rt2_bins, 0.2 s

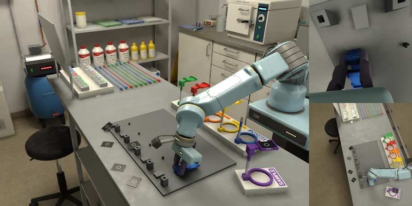R 726 95 29, 25 0 -97, 0 -100 0, 23. Base. Camera 1141 680 612, -45 -78 -44, -87 50 -1

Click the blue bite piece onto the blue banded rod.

0 128 128 139 128 128 128 255 128 128 128
